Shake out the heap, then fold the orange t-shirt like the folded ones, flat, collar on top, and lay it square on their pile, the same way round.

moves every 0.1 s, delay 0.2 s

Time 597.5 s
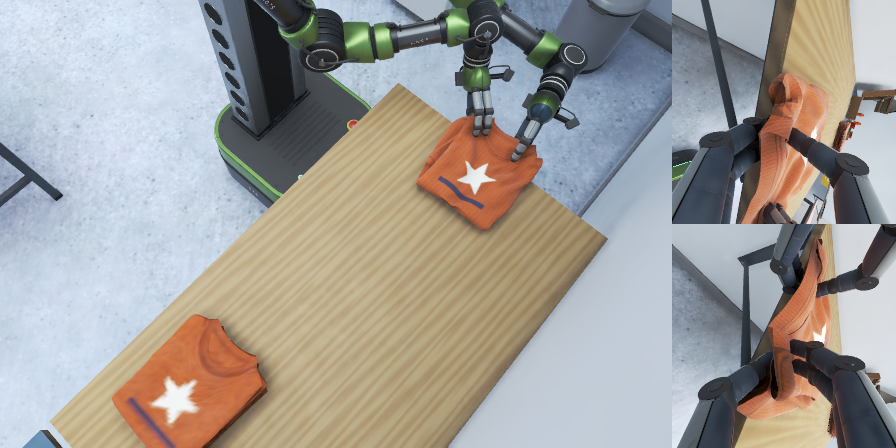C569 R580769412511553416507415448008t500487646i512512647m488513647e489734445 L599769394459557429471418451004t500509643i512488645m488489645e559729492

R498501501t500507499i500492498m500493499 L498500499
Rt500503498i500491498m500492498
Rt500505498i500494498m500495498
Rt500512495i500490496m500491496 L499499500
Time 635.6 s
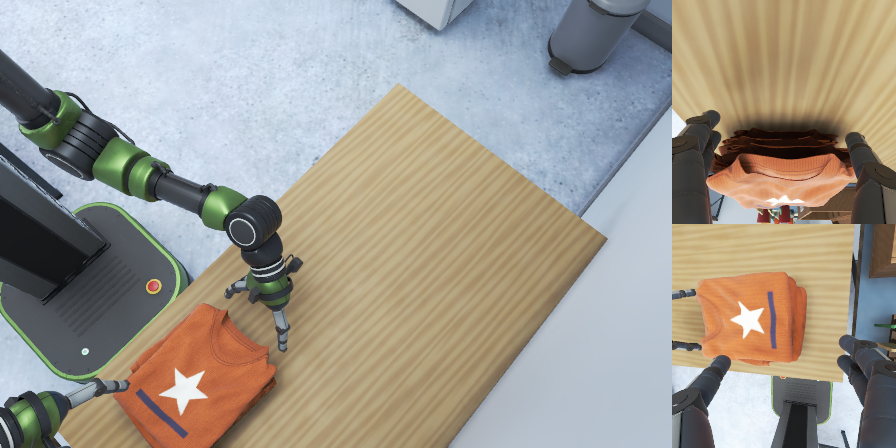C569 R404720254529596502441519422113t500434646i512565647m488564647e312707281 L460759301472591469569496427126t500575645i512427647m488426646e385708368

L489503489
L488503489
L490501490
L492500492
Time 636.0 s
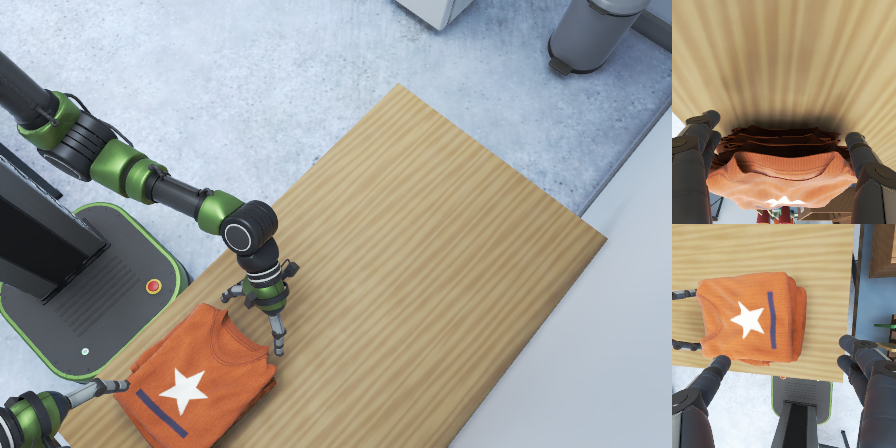C569 R404720254529596502441519422113t500434646i512565647m488564647e312707281 L458760299472591469569496427126t500575645i512427647m488426646e384709368

L493500494
L494500495
L494500495
L494499495
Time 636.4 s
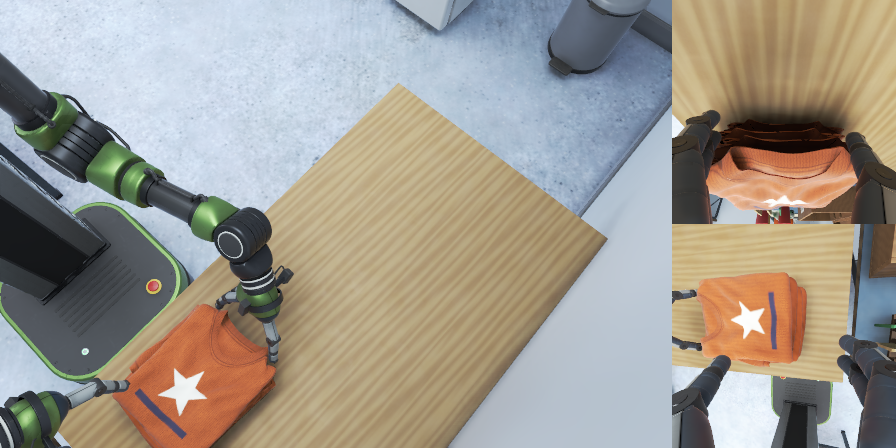C569 R404720254529596502441519422113t500434646i512565647m488564647e312707281 L455760296472591469569496427126t500575645i512427647m488426646e383709368

L494499495t500500501
L494499494
L494499494t500499501
L494499494
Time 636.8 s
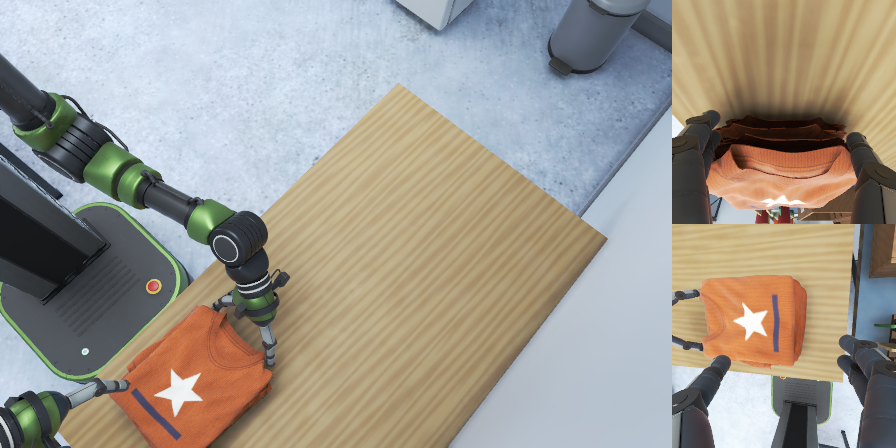C569 R404720254529596502441519422113t500434646i512565647m488564647e312707281 L454760294472591469569496428126t500576645i512427647m488426646e382709367

L494500495t500498501
L494500495
L493499495t500498500
L494499495
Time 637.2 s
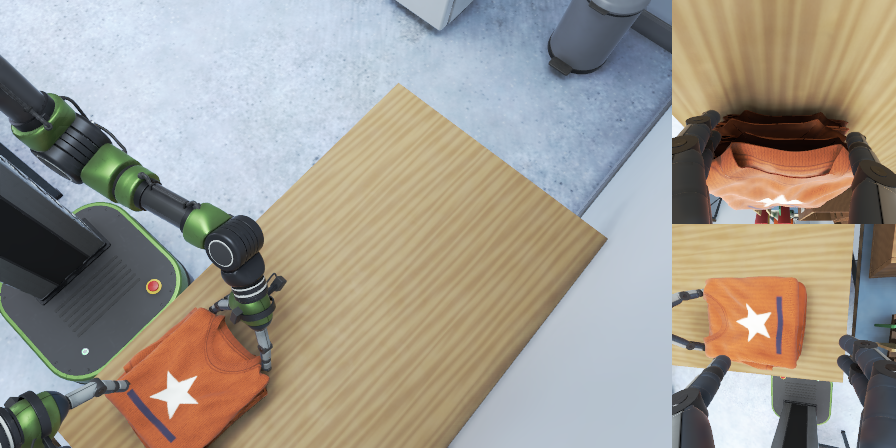C569 R404720254529596502441519422113t500434646i512565647m488564647e312707281 L452760292472591469569496427126t500576646i512427647m488425646e381709367

L495500496t500498500
Lm500501501
Lm500502501
hold
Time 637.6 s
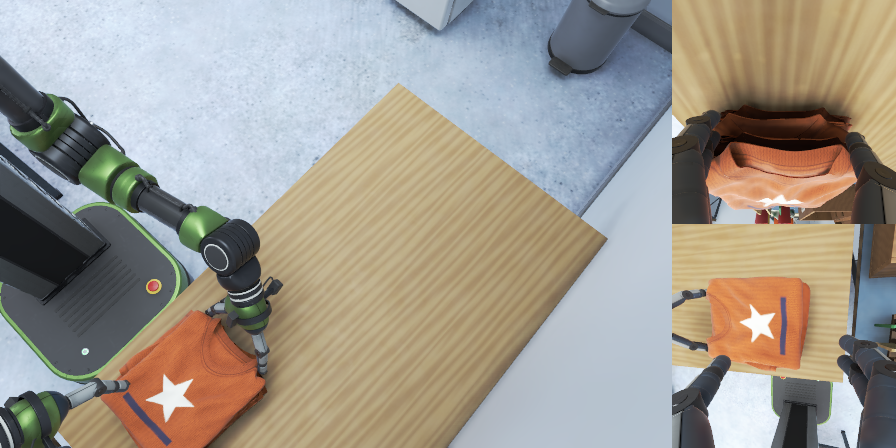C569 R404720254529596502441519422113t500434646i512565647m488564647e312707281 L451760291472591469569496427126t500575645i512427647m488425646e380709367

hold
L503499504t500499501
L507499509m500503501
L513499516m500502501
L517497521t500501500m500500499
L520493523m500499499
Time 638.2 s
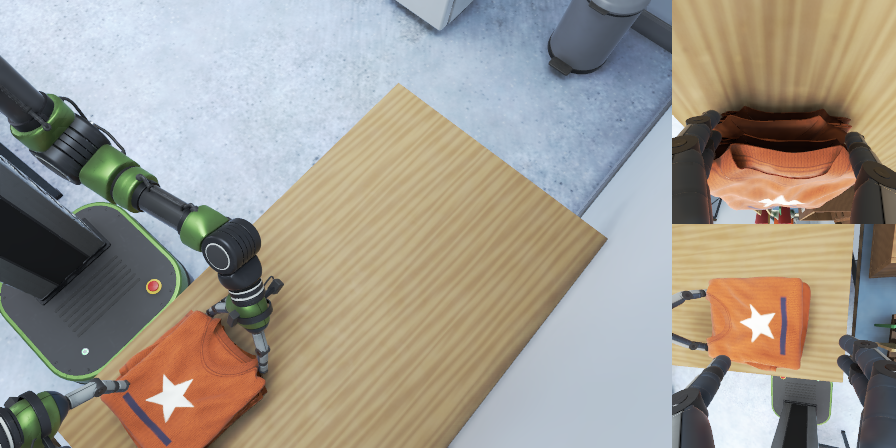C569 R404720254529596502441519422113t500434646i512565647m488564647e312707281 L452761292472591469569496427126t500574646i512427647m488426647e381709367

L520488523500501499500
L518482521m500499500
L516477518501501498500
L513473515501502498500
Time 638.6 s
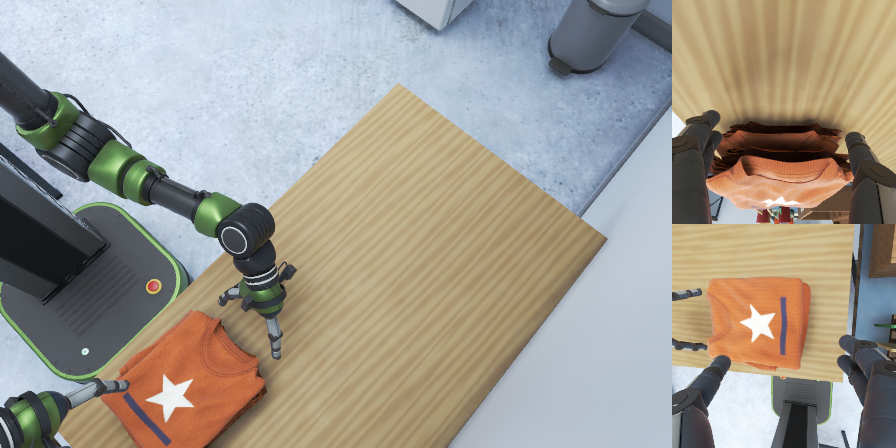C569 R404720254529596502441519422113t500434646i512565647m488564647e312707281 L458759299472591469568496427126t500575646i512427647m488427646e384709368

L511471513502502498500
L509468511502502498500
L508467509502502498500
L507466508501503497500
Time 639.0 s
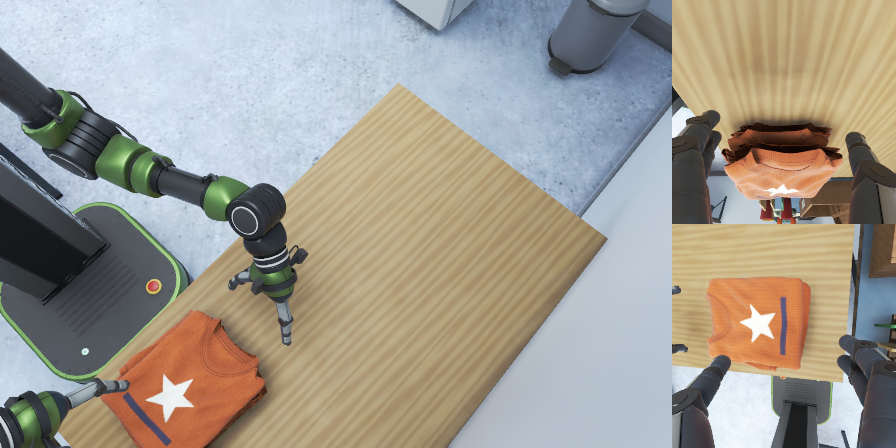C569 R404720254529596502441519422113t500434646i512565647m488564647e312707281 L463752304473591470567495426126t500575646i512427647m488426646e387708368

L506466506501503497500
L504466505501503497500
L502467504502503498500
L501471502502502498500
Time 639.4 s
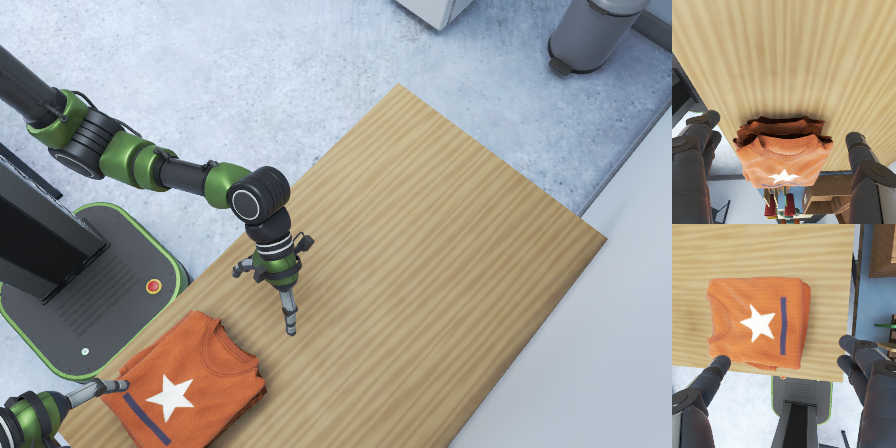C569 R404720254529596502441519422113t500434646i512565647m488564647e312707281 L466740307476593472565494424126t500575646i512427647m488426647e390707368

L500477501501502498500
L499486500
L499492500
hold
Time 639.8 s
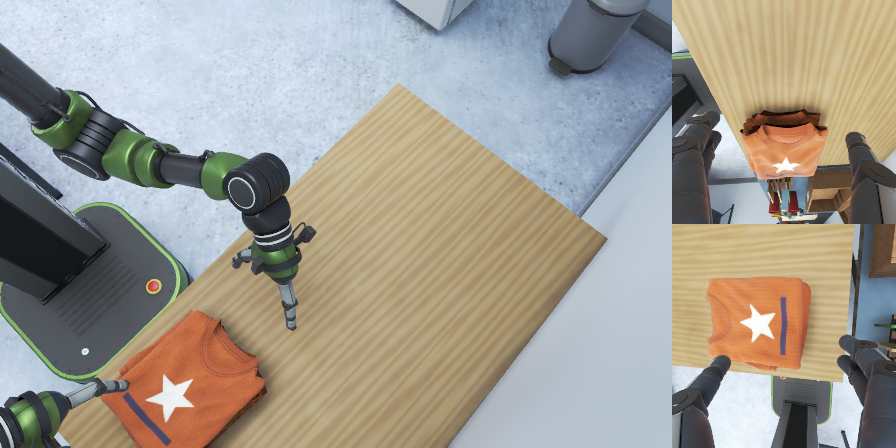C569 R404720254529596502441519422113t500434646i512565647m488564647e312707281 L467730308477594474563494422126t500575646i512427647m488426647e392706367

hold
hold
hold
hold
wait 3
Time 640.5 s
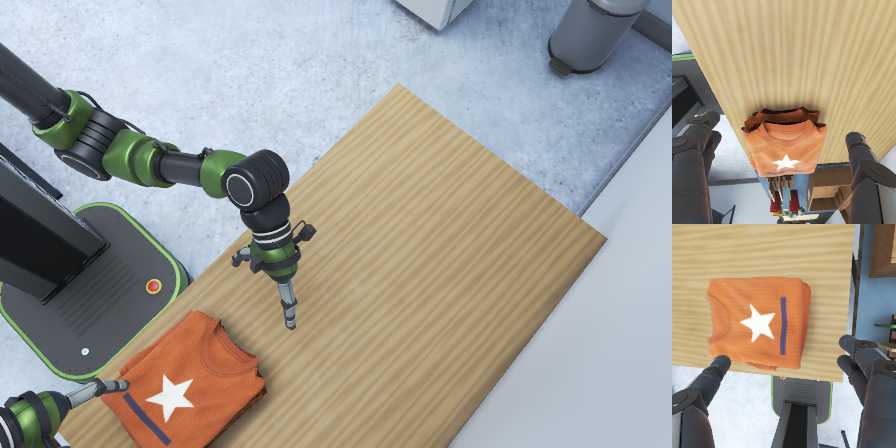C569 R404720254529596502441519422113t500434646i512565647m488564647e312707281 L467729308478594474562493422126t500575646i512427647m488426647e393705367

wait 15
R494497500t500495500i500505500m500506500
R488495500500501499500t500491500i500509500m500510500
R479492500499502498500i500508500
R472490500499502497500
R468488500499502496500
R466488500500502496500
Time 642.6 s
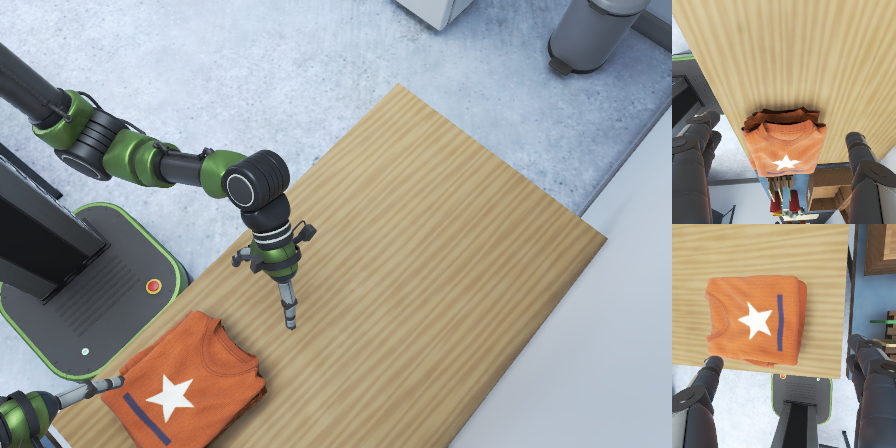C569 R400719253530595501440519422126t500425646i512574647m488574647e309708282 L467729308478594474562493422126t500575646i512427647m488426647e393705367

R466488500500503497500
R466488500499503497500
R466488500499502497500
R467488500499502497500
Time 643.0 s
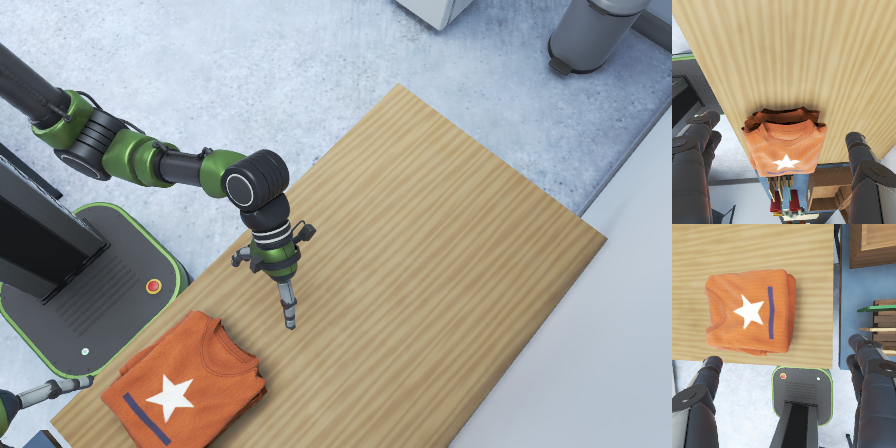C569 R389715253534594499439522424126t500425646i512574647m488574647e302710286 L467729308478594474562493422126t500575646i512427647m488426647e393705367

R471490500500502497500
R478492500
R486495500500501499500
hold
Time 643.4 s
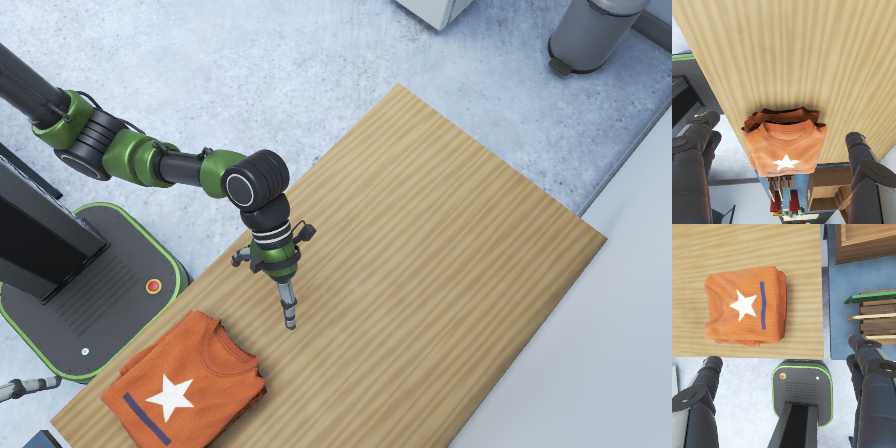C569 R379711253538593498438523425126t500425646i512574647m488574647e295712289 L467729308478594474562493422126t500575646i512427647m488426647e393705367

hold
hold
hold
L499499501
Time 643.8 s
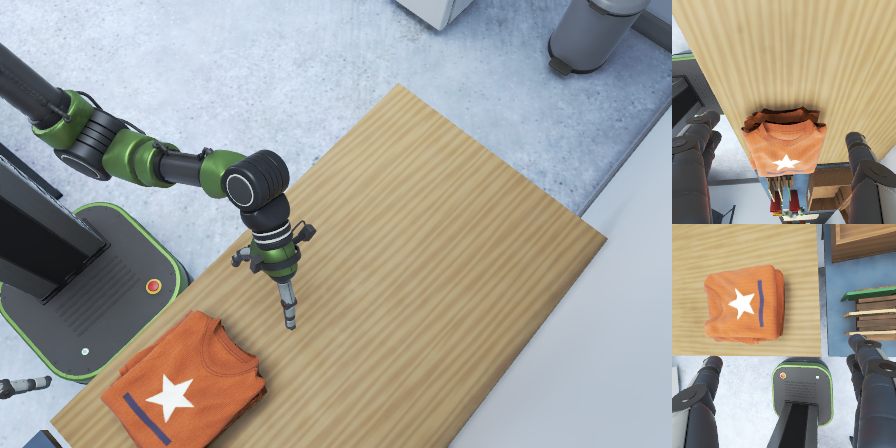C569 R377710253538592497437524426126t500425646i512574647m488574647e293712291 L467729308478594474562493422126t500575646i512427647m488426647e393705367

hold
hold
hold
hold
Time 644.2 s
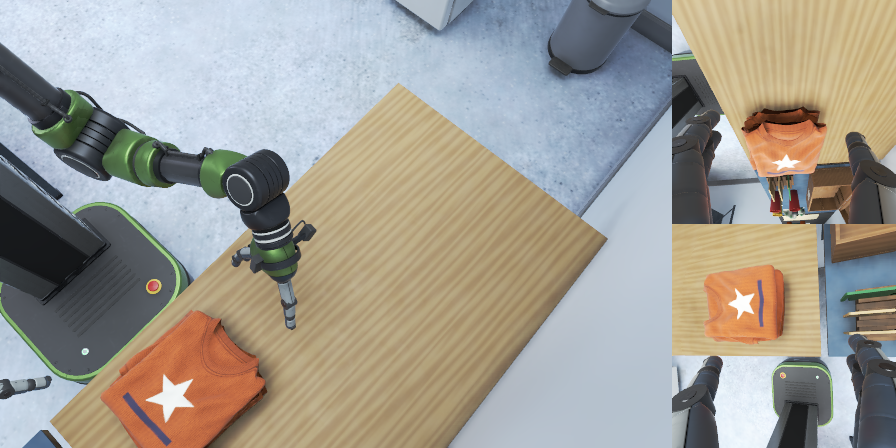C569 R377710253538592497437524426126t500425646i512574647m488574647e293712291 L467729308478594474562493422126t500575646i512427647m488426647e393705367

hold
hold
hold
hold
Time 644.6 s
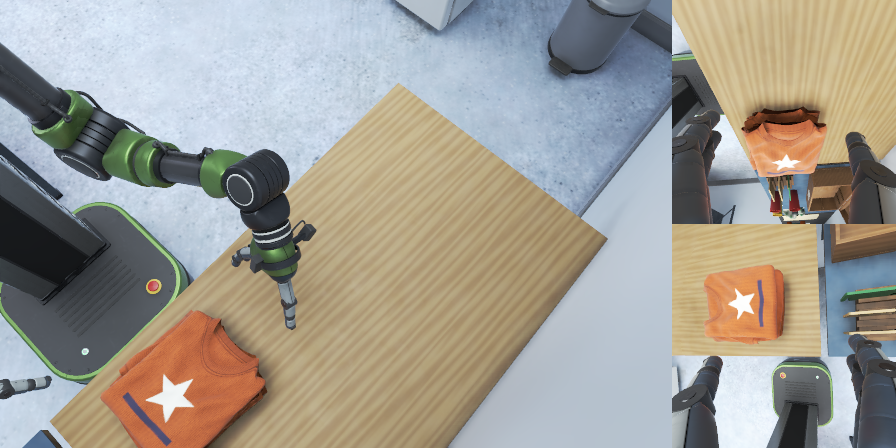C569 R377710253538592497437524426126t500425646i512574647m488574647e293712291 L467729308478594474562493422126t500575646i512427647m488426647e393705367

done
